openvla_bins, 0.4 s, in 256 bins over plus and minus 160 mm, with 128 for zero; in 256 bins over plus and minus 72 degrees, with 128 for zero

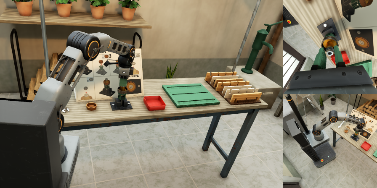R -100 -64 1267, -12 85 52, 0 -52 85, 25. Base. Camera 778, 12 -84 -52

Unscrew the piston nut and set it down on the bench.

128 128 128 127 134 132 31 128 128 128
